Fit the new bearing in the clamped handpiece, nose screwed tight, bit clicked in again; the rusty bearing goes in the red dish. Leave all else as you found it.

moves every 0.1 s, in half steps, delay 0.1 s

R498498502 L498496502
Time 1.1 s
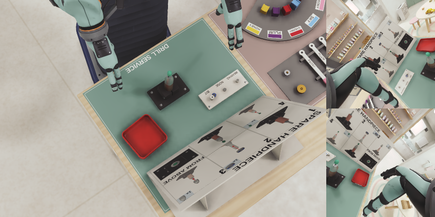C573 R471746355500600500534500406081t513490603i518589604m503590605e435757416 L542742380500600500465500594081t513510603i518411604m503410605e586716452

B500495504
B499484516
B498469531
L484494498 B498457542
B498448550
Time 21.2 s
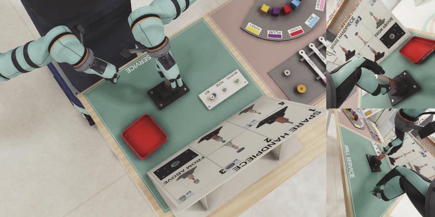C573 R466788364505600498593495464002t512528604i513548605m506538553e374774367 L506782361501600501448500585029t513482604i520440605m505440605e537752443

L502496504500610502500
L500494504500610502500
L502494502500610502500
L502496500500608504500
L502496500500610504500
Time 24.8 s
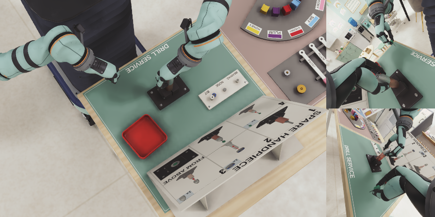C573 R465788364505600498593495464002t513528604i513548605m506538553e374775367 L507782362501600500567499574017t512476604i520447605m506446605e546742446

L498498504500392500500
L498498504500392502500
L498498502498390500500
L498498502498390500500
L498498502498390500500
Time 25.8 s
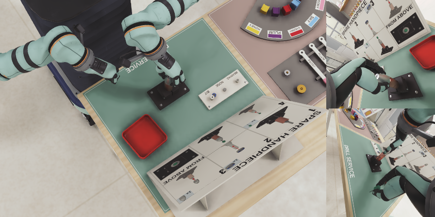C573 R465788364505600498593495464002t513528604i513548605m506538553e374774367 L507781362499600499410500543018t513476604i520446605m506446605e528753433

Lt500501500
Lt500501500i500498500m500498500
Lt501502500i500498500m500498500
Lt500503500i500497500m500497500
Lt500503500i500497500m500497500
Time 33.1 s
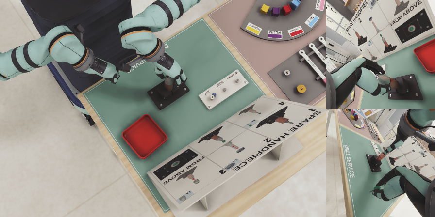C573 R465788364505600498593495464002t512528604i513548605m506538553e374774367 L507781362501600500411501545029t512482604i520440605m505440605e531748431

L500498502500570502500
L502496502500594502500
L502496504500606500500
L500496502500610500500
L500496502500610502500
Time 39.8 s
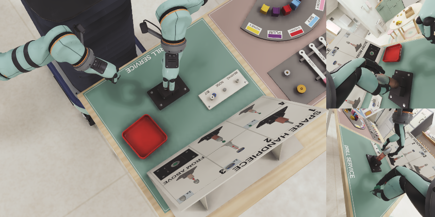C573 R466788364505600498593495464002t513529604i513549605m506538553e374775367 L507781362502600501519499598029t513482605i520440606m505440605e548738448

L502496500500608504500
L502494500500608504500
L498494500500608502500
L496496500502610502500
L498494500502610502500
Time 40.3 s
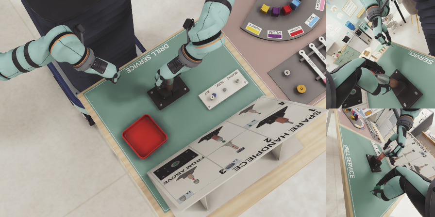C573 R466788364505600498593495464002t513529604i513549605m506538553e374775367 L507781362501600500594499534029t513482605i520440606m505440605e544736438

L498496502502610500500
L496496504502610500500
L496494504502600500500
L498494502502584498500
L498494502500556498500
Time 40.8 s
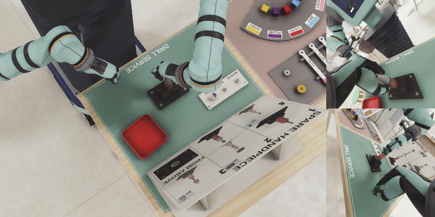C573 R465788364505600498593495464002t513529604i513549605m506538553e374775367 L507781361499600500582500443029t513482605i520440606m505440605e526730418

L500496504500526498500
hold
Lt500498500i500503499
Lt500494500i500507499m500505500
Lt500494500
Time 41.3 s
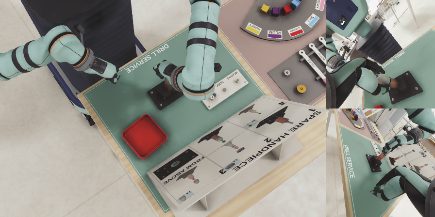C573 R466788364505600498593495464002t513529604i513549605m506538553e374775367 L507781362500600500575500434026t513480605i520442605m505441605e523729415

Lt500494500m500505500
Lt500500499i500499500m500505500
Lm500505500
Lt500494498i499502499m500501499
Lt501487497i499506499m500503498
hold
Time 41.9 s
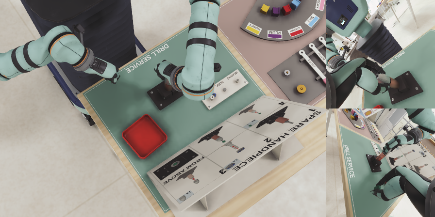C573 R465788364505600498593495464002t513529604i513549605m506538553e374775367 L507781361500600500575500434020t513477604i520445605m506445605e523729415

L498496504500482500500t501490498i500504499
L498496504500456500500t501489498i499505499m500505498
L498496504500430500500t502487497i499506499
L500498504498406500500t502485496m499506498
L500498504498394500500t502483495i499506498
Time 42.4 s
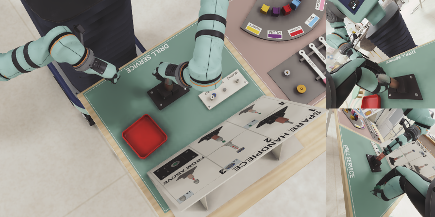C573 R466788364505600498593495464002t513529604i513549605m506538553e374775367 L507781361501600500598499480018t512477605i520446605m506446605e534733426

L500496504498392502500t503482494i499507497m499507497
L498498504498392502500t504481494i499508497
L498498502498390502500
L498496502498390502500
L498496504498392502500
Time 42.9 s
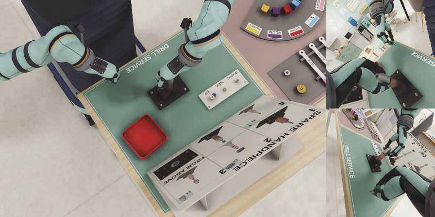C573 R466788364505600498593495464002t513529604i513549605m506538553e374775367 L507781361501600501574498567017t512476604i520446605m505446604e546736443

L496498504498392502500
L496498502498392500500
L496498502498392500500
L496496502498390500500
L496496500498390500500
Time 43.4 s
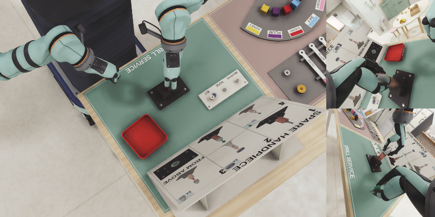C573 R466788364505600498593495464002t513529604i513549605m506538553e374775367 L507781362499600501470499596017t512475604i521445605m505446605e546737443

L496498500500390498500
L498496500500400496500
L498496498500416496500
L498496500500442496500
L500496500500476496500
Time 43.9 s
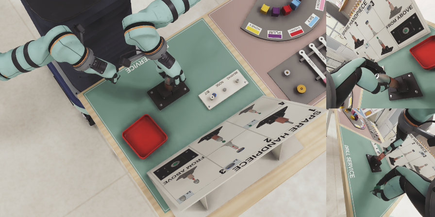C573 R465788364505600498593495464002t513529604i513549605m506538553e374775367 L507781362500600500409500542017t511475604i520445605m505446605e535738429

L500496500t505483495i498510498
hold
Lt505484495i498509497
Lt502492498i499504498m500503499
Lt499500500i500500499m500499500
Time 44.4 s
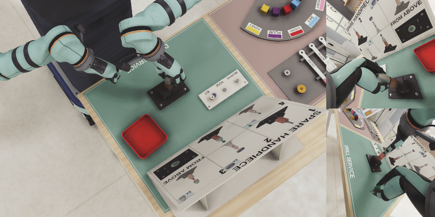C573 R466788364505600498593495464002t513529604i513549605m506538553e374775367 L507781362500600500409500541018t512476604i520445605m505446605e534738428

Lt500501500i500499500
Lt500501500i500498500m500498500
Lt500501500i500497500m500498500
Lt501502500i500496500m500497500
Lt501503499i500498500m500497500
Lm500499500
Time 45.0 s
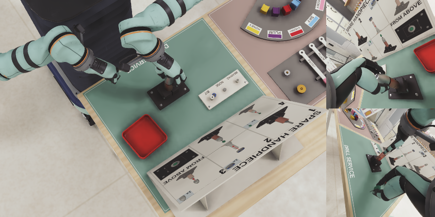C573 R465788364505600498593495464002t513529604i513549605m506538553e374775367 L507781362501600500409501541025t511479605i520441605m505442605e534738428

Lt500502500m500499500
Lt501501500
L500496502500516500500i500499500m501499500
L500498502500542500500t501500500
L500498504500570502500
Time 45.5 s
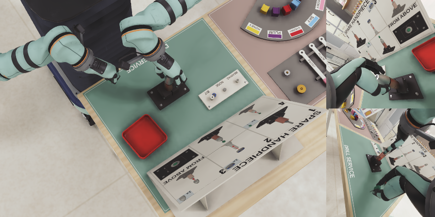C573 R465788364505600498593495464002t513529604i513549605m506538553e374775367 L507781361501600500416500554028t512481604i520440605m505440605e536739431

L500498504500594502500e550496561
L500498502500606500500
L500498502500610500500
L500496502500610502500
L500496502500610504500
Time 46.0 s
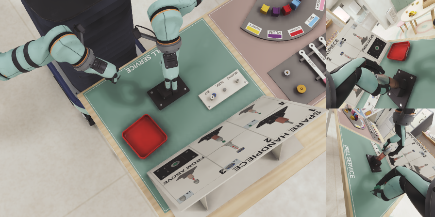C573 R466788364505600498593495464002t513529604i513549605m506538553e374774367 L507781362501600501498499600029t513481604i520440605m506440605e548736446

L502496502500610504500
L502496500500608502500
L500494500500608502500
L498494500500608504500
L498496500502610504500
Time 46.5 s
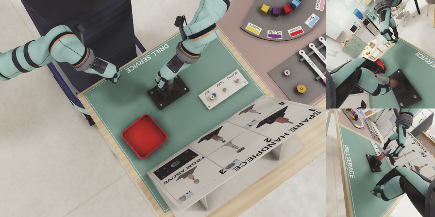C573 R466788364505600498593495464002t513529604i513549605m506538553e374774367 L507781362501600500585499553029t513481604i520440605m506440605e547734442

L496496502502610502500
L496494502500610500500
L498496502500610500500
L498496502502600498500
Rt500508497i502491497 L496494504502584498500
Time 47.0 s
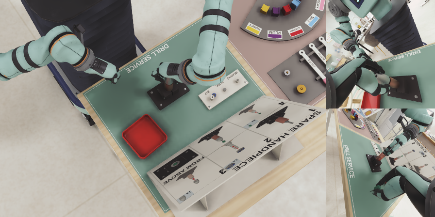C573 R466788364505600498593495464002t513529604i513549605m506538553e374775367 L507781361500600499590500456029t513481604i520440605m506440605e530730420

L498494504502558498500
hold
L500496504500506498500
hold
hold
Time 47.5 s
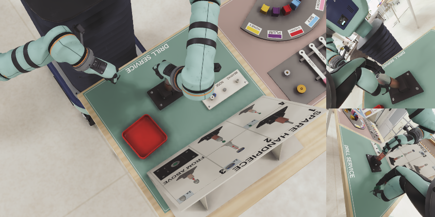C573 R465788364505600498593495464002t512529604i514548605m506538553e374775367 L507781361500600500575500434029t513481604i520440605m506440605e524728415

hold
L500498504i500499500
Lt500496500i500504500m500504500
hold
Lm500504500
Lt500497500i500504500m500504500
L500496504t500502500i500504500m500504500
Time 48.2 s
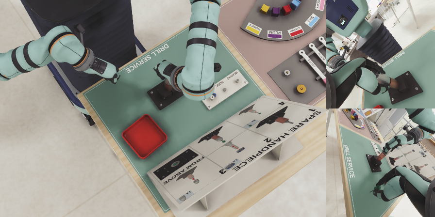C573 R465788364505600498593495464002t512529603i514548605m506538553e374774367 L507781362500600500575500434021t513478604i520444605m506445605e524728415

Li500504500m500499500
Rt502508498i500492498 Lt500499500i500499500m500501500
Lt501491498i499502499m500503498
Lt501486497i499505498m500506498
Lt501492499i499503500m500504499
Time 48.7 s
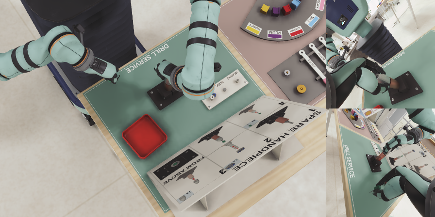C573 R465788364505600498593495464002t512529604i513549606m506538553e374774367 L507781362500600500575500434019t513477604i520446605m506446605e524728415

L500496504500482500500t501492498i500503499m499504499
L500496504500456500500t501490498i499505499m499505498
L500498504498430500500t501489497m499506498
L500498504498406500500t501487497
L500496504500394502500t501488497
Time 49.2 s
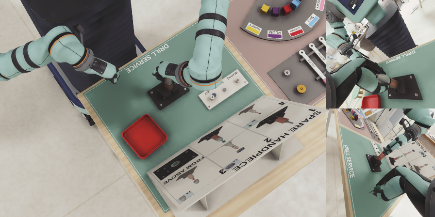C573 R466788364505600498593495464002t512529604i513549606m506538553e374774367 L507781362501600500598499480018t512477604i520446605m505447605e535732426

L500498502498392502500t502486496i499506498m500506498
L500498502498390500500t502485495m500507497e557506578
L500498502498390502500t502484495i499507498
L500498502498392502500m500508497
L500498504498392502500
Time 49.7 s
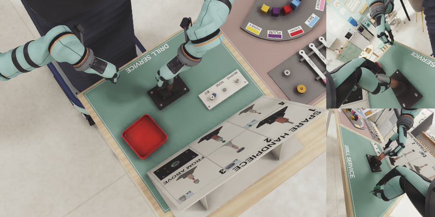C573 R465788364505600498593495464002t512529604i513549606m506538553e374775367 L507781362501600501567499574017t512476604i520446605m505446605e549732445

L498498504498392500500
L498498502498392500500e494512497
L498498502498390500500
L500496502498390500500
L500498500498390498500
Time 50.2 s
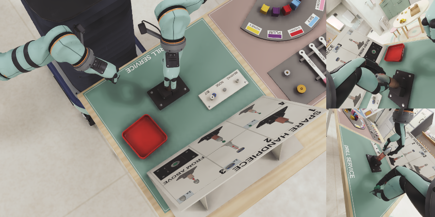C573 R466788364505600498593495464002t512529604i513549606m506538553e374774367 L507781362499600501471499596017t512475604i520446605m505446605e547734443

L500498500500390498500
L498496502500400498500
Ri501491497 L498496502500416496500
L500494502500442496500
L500490502
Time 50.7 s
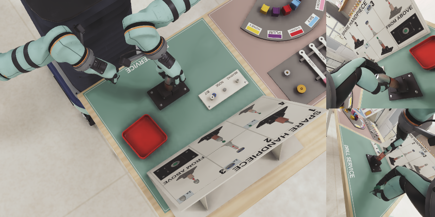C573 R465788364505600498593495464002t512529604i513548606m506538553e374774367 L507780362499600500409499543017t513476604i520446605m505446605e536735428

L500490502500494498500t501489497i499507498m500507497
Lt501491498i499506498m500506498
hold
hold
L500490502i499505499m500505498
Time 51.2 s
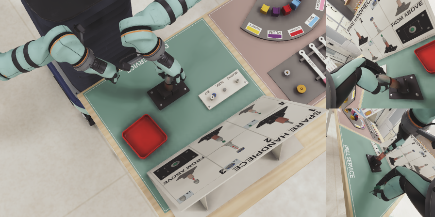C573 R465788364505600498593495464002t512529604i513548606m506538553e374774367 L507780362500600500408500540018t513477604i520446605m505447605e535734427

L500484502
L500482502
L498482504
hold
L500494502
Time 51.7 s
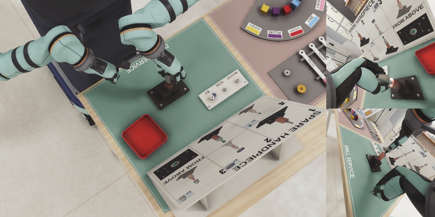C573 R465788364505600498593495464002t512529604i513548606m506538553e374774367 L507776362500600500408500540018t513477604i520446605m505447605e536731426

hold
hold
L498492504
L498482504
L500472502t500489497
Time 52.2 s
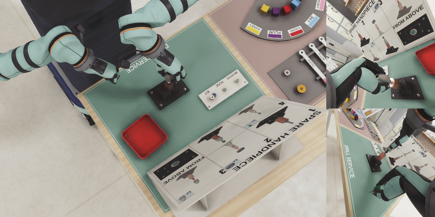C573 R465788364505600498593495464002t512529604i513548606m506538553e374774367 L507775362500600500408500540018t513477604i520446605m505447605e536730426

L502464502
L505466507500504500500
L513472511500510500500
L530486523500520500500
L547498535500530500500
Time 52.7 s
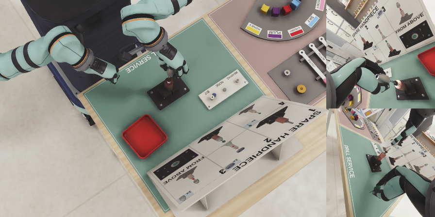C573 R465788364505600498593495464002t512529604i513548606m506538553e374774367 L510768364500600500412500548018t512477604i520446605m505446605e541727430

L552504539500534500500
L553508537500536500500t501487496i499506498m501506498
L545516535500536500500t501485495i499507497m500507497
L537524530500532500500i499508497
L532540525500524500500
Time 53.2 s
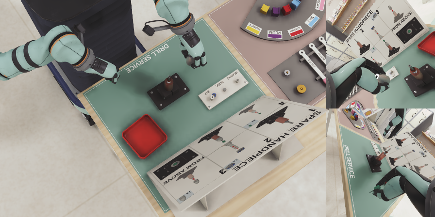C573 R466788364505600498593495464002t512529604i513548606m506538553e374774367 L524772373500600500432500574017t512476604i520446605m505446605e551734452

L528558521500512500500
L515572512500504500500t501488497i499506499m500506498
L506580505t500490498i499505499m501505498
L500582502t501489497m500506498
L498578502t501486496i499507498m500507497
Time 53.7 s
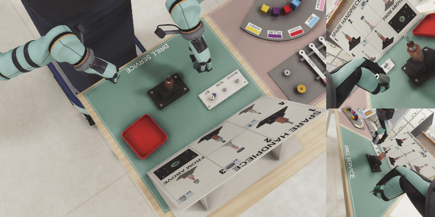C573 R466788364505600498593495464002t512529604i513548606m506538553e374774367 L528793376500600500437500578018t512477604i520446605m505446605e549745460

L498558502t502484495
L496536502
L498522502t501487496i498506498m500506497
Rt501507498i502490496 L498514502t501493498i499504499m500504499
L498506502t500498500i500501500m500501500
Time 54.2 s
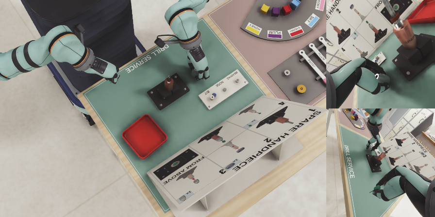C573 R466788364505600498593495464002t512528604i513548605m506538553e374774367 L528804376500600500437500577018t512477604i520446605m505446605e547750461

Lt500501500i501500500m500499500
Lt500501500i500499500m500499500
Rt501509498i501492497 Lt500501500i500498500m500498500
Lt500502500i500497500m500498500
Lt500506500i500493500m500493500
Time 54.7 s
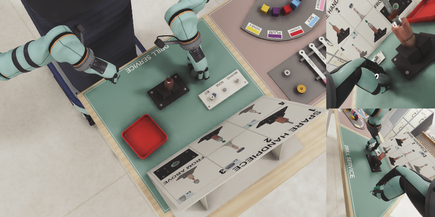C573 R466788364505600498593495464002t512528604i514547605m506538553e374774367 L528804376500600500437500577022t511479604i521444605m505444605e547751461

Lt501507500i500493500m500493500
Lt501505500
Li499497500
hold
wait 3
L500486500
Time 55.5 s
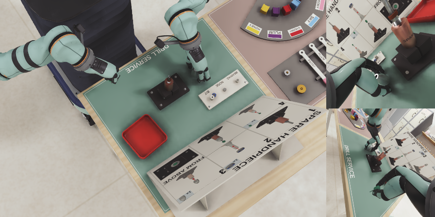C573 R466788364505600498593495464002t512528604i514547605m506538553e374774367 L528804376500600500437500577036t512485604i520436605m505437605e547751461

L500470500
L498450502
L496434500t500497500i500503500m500503500e513468489
L487424493t500495500i500505500m500505500e512464477
L475416486t500495500m500505500
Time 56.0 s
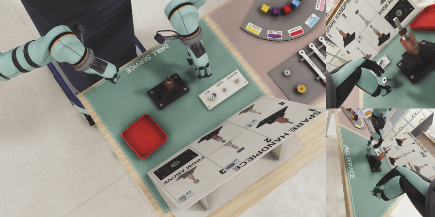C573 R466788364505600498593495464002t512528604i514547605m506538553e374774367 L527793376500600500437500577033t512484604i520438605m505438605e549744459

L468410479500502500500t500498500i500501500m500501500
L458410474t501492499i500503499m500503499
L443428464502502500500t501500500i500501500m500501500
L432454455502504498500t501494499i500504499m500504499
L438488458t500502500i500500501m500500501
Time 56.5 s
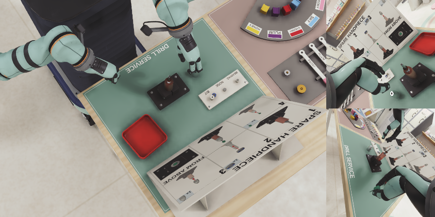C573 R466788364505600498593495464002t512528604i514547605m506538553e374775367 L516772368500600500438500578023t513478604i520442605m505443605e546736442

L453516469m500499500
L473532485t499503501
L492536497
L500532504
L500522504
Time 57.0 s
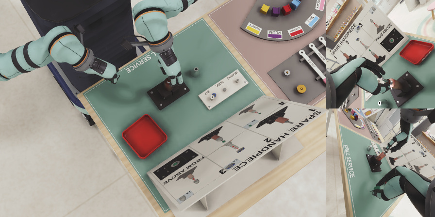C573 R465788364505600498593495464002t512528604i514547605m506538553e374775367 L507778361501600501439500579025t513479605i520442606m505442605e541741437

L500510502
hold
hold
hold
L500496504498500502500
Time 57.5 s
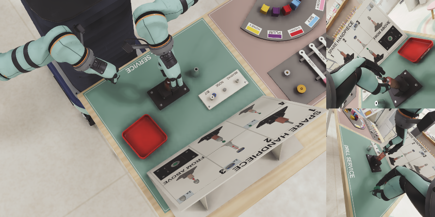C573 R465788364505600498593495464002t512528604i514547605m506538553e374775367 L507781362501600500439500579025t513479605i520442606m505442605e540742438

Lt500496500i500505500m500502501
L500496502t500494500i500507500m500504501
Rt502510497i501493498 Lt500494500i500507499m500505500
Lt500495500i500507500m500506500
Lt500495500i500506500m500506500
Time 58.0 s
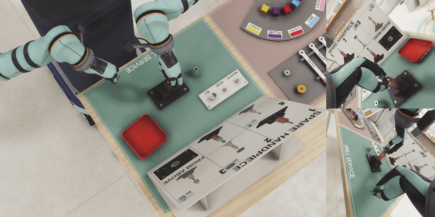C573 R465788364505600498593495464002t513528604i513548605m506538553e374775367 L507780362500600500439500579012t513473605i520450606m505447606e541742438

Lt500495500i500506500m500506500
Lt500500499i500503499m500506499
Lt500500499i500501499m500506499
Lt500496499i500503499m500501499
Lt501491498i499505499m500501499
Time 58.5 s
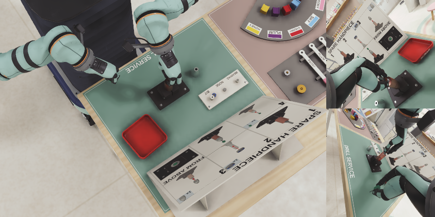C573 R466788364505600498593495464002t513529604i513549606m506538553e374775367 L507780362500600500439500579007t512473605i520453606m505454605e541742438

L500494502t501490498
Rt501508497i502491496 L500484502t501492498m500502499
L500472502i499505498m500503499
L500464502
L498460500500502500500
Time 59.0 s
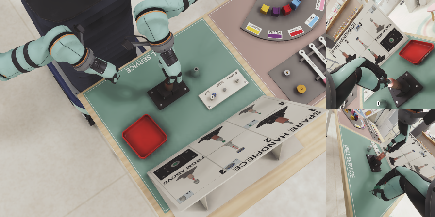C573 R465788364505600498593495464002t513528604i514548605m506538553e374775367 L507776362500600499439500579005t512471605i521454606m506453605e541740438

L491466485500506500500
L481478464500510500500
L468490439500516500500
L458500420500520500500t502492498
L452506411498524500500t502491497m499504498
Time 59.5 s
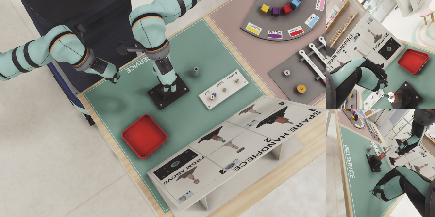C573 R466788364505600498593495464002t513528604i514548605m506538553e374775367 L501771348500600501448499586005t512471605i521454606m506453605e535737428

L454512413498526500500t502490497i498505498
L458530420498526500500
Ri501492498 L461548428496524500500i498506498m500504498
L473564449496514500500
L485570470
